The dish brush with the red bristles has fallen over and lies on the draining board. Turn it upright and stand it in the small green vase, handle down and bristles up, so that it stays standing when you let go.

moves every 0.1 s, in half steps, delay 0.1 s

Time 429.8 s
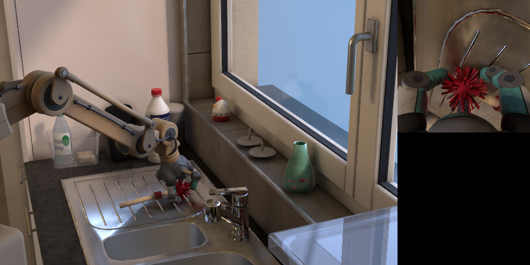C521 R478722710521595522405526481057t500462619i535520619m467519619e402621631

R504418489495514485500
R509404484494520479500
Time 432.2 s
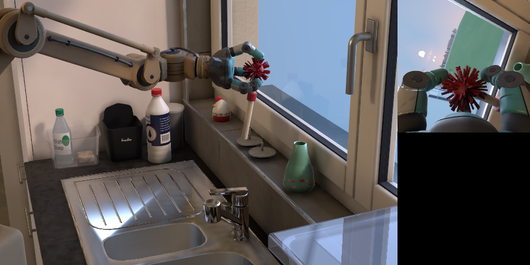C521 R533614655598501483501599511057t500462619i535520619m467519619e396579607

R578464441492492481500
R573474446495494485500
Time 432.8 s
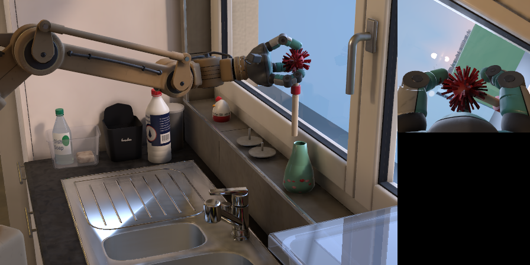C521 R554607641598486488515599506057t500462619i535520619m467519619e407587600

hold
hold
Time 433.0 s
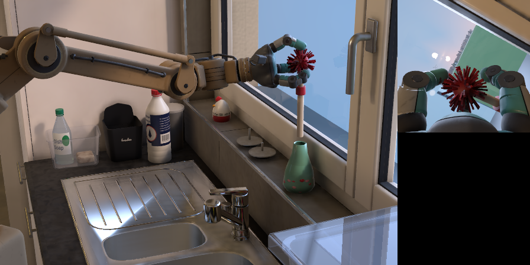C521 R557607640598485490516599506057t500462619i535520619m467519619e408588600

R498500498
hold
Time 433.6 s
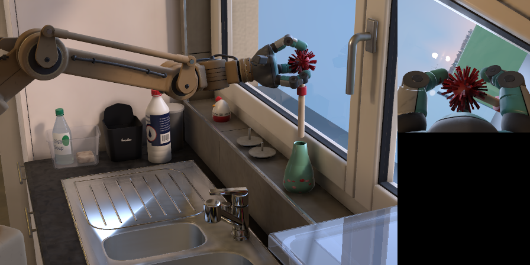C521 R558607640598485490516599506057t500462619i535520619m467519619e409589600

R499522506
R498524502
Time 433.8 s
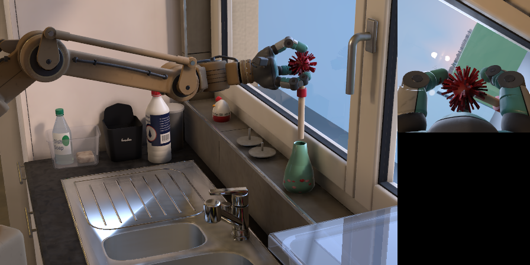C521 R558608641598485490515599506057t500462619i535520619m467519619e410590600

R498524498
R497528496
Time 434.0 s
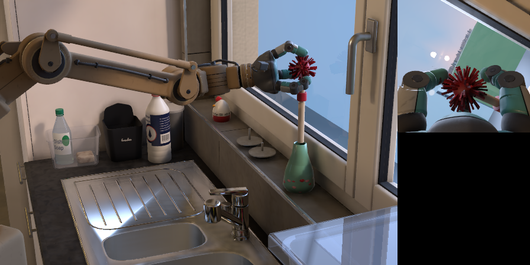C521 R558612642598485490515599506057t500462619i535520619m467519619e410592601

R496536499
R496550499
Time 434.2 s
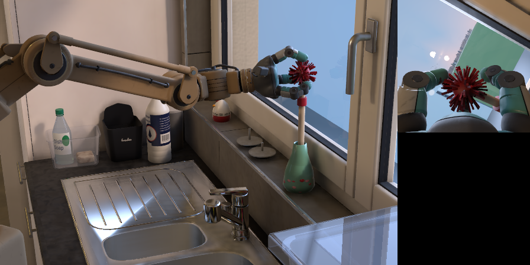C521 R558615641598485490515599506057t500462619i535520619m467519619e411593601

R498560498
R498564498
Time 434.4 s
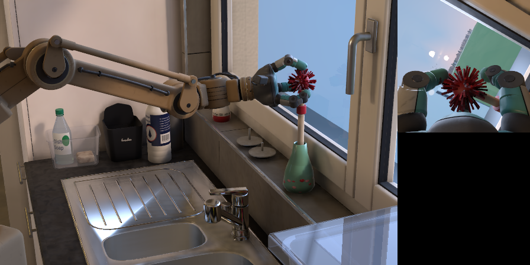C521 R558621642598485490515599506057t500462619i535520619m467519619e412595602

R498564498
R496560499
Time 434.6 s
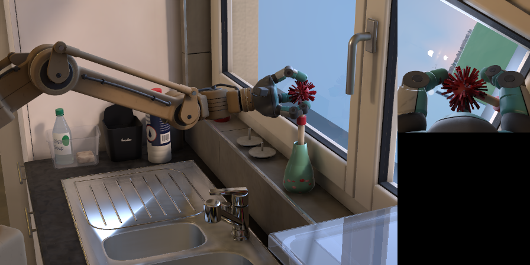C521 R558629642598485490515599506057t500462619i535520619m467519619e414599602

R496556499
R496546499
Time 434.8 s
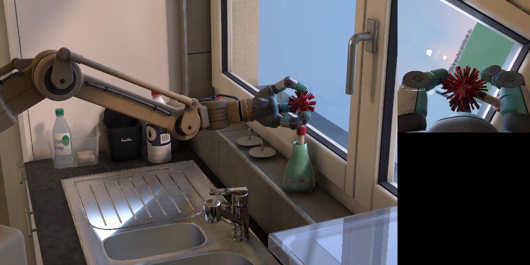C521 R558634642598485490515599506057t500462619i535520619m467519619e415602603

R496534499
R498522498
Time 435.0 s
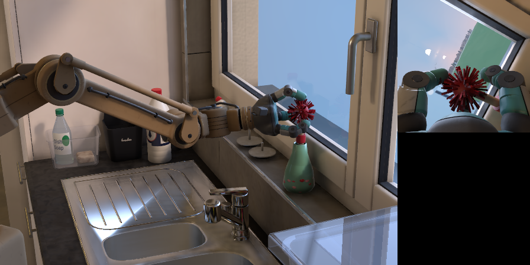C521 R558640642598485490515599506057t500462619i535520619m467519619e416605604

R498512498
R500512498500500502500
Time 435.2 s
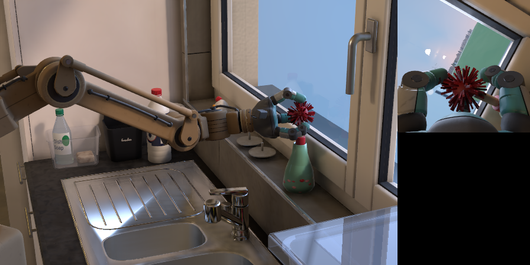C521 R558641641598485490516599505057t500461619i534520619m467519619e417607604

hold
R502510500
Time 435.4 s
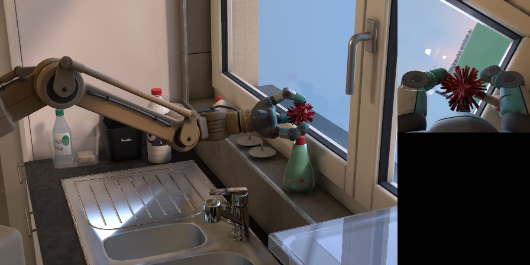C521 R558641642598485490516599505057t500460619i534520619m467519619e417607604

hold
R502504498500500500500
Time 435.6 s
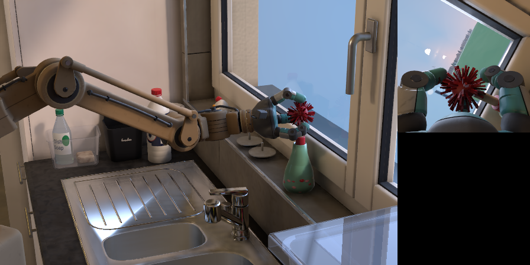C521 R558641642598485490515599505057t500460619i534520619m467519619e417607604

hold
hold
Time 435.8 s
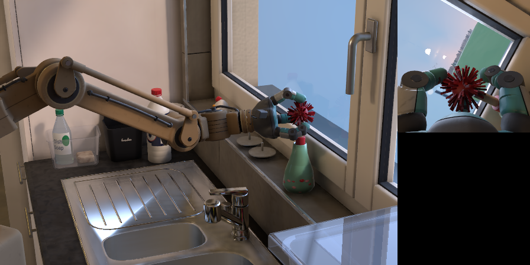C521 R558641642598485490516599505057t500460619i534520619m467519619e417607604

hold
R500502498
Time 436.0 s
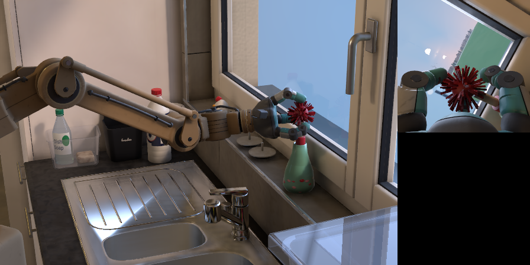C521 R558641642598485490516599505057t500460619i534520619m467519619e417607604

hold
R500502498500500500500
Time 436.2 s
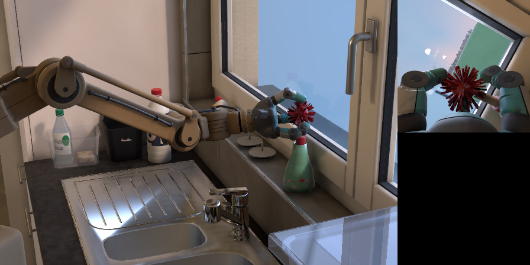C521 R558641642598485490516599505057t500460619i534520619m467519619e417607604

hold
R498500498
hold
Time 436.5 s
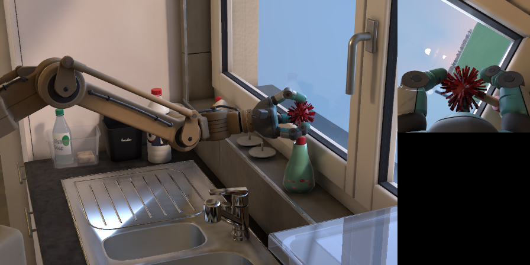C521 R558641642598485490516599505057t500460619i534520619m467519619e417607604

hold
hold
hold
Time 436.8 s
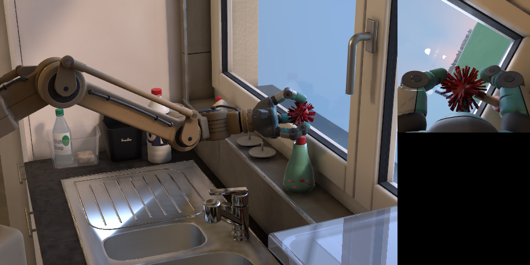C521 R558641642598485490516599505057t500460619i534520619m467519619e417607604

Rt500507498i492495497m509495497
Rt500501500i499499500m501499500
Rt500499500i501500500m499500500
hold
Rt500499500
R498500498i501500500m499500500
Rt500496500i504502500m496502500
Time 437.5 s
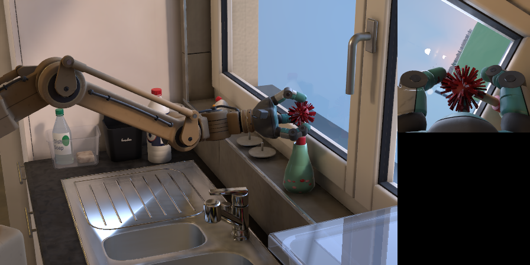C521 R558641642598485490515599505061t500458619i536521619m466520619e417607604

Rt500493500i506504500m492504500
Ri505503500
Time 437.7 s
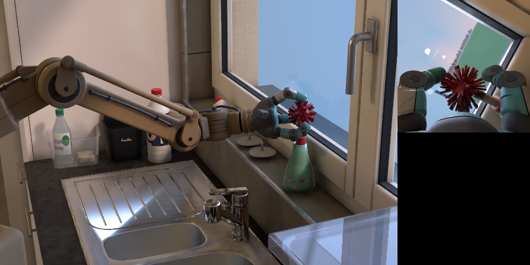C521 R559641642598485490515599505063t500457620i536521619m465520620e417607604

Rt500497500m496502500
hold
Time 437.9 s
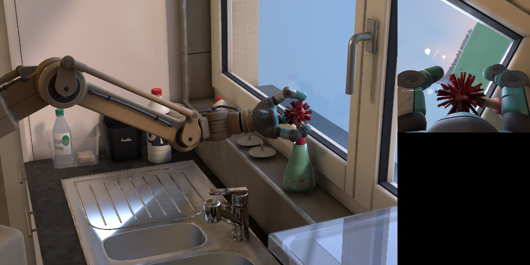C521 R559641642598485490515599505072t500453620i540523619m460523620e417607604

Rt500501500
R494502499t500497500i503502500m497502500
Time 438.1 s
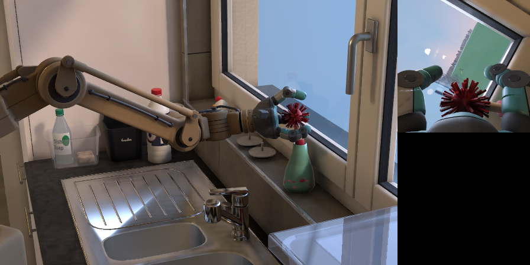C521 R559641642598485490515599505074t500452620i541524619m459524620e417607604

R486508501t500494500i506503500m494504500
R474510501502500502500t500490500i509505500m491505500
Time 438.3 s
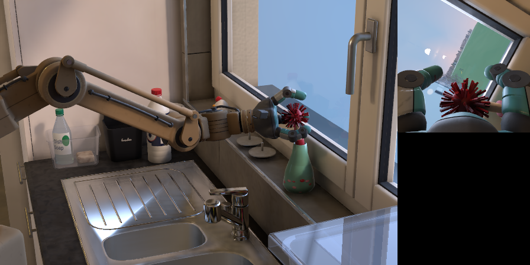C521 R558641642598485490515599505075t500452620i542524619m459524620e417607604

R458508502t500489500i510506500m490506500
R442506503500500500500t500488500i511506500m489506500
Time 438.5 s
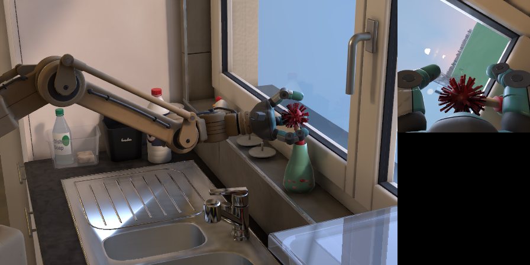C521 R556643642598486490515599506084t500447620i545526619m455526620e416605604

R428506505t500490500i509505500m491505500
R420506507
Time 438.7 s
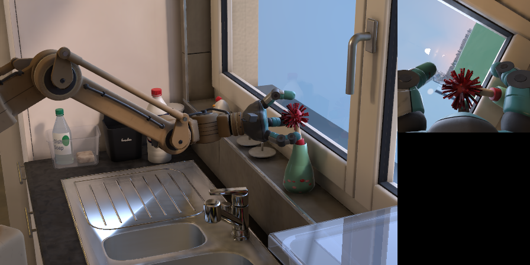C521 R550643642598486490515599506098t500440620i551530620m449530620e414601605

R416504507
R418504507
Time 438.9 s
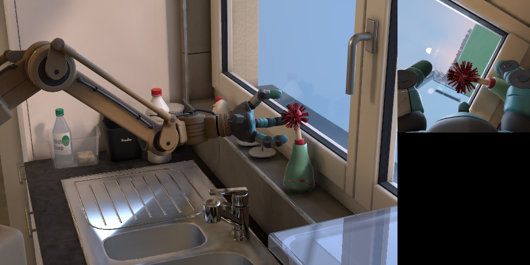C521 R542644643598486490515599506108t500435620i556532620m444532620e411596605

R426502506
R440500505
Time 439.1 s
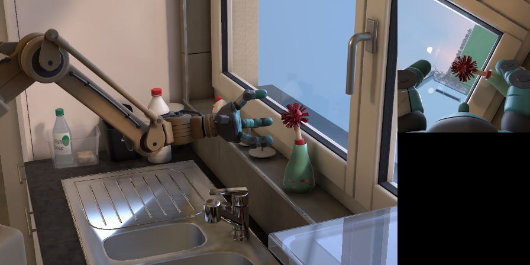C521 R535644644598486490515599506110t500434620i557533620m444533620e407592606

R460500503
R478502502
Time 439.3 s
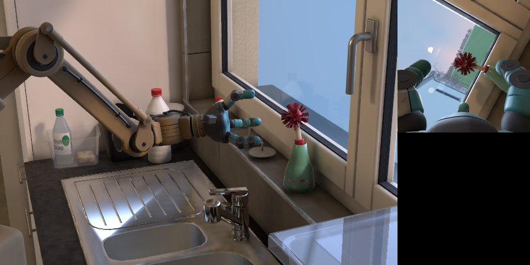C521 R526644645598486490515599506111t500434620i557533620m443533620e405589607

R492502499
hold
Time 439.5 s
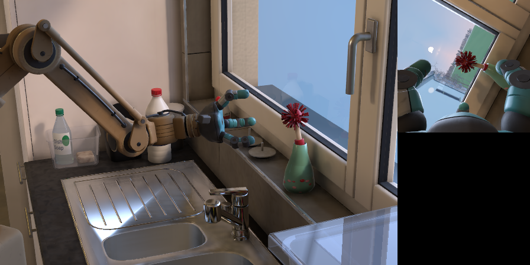C521 R524645645598486490515599506111t500434620i557533620m443533620e404588607

hold
hold
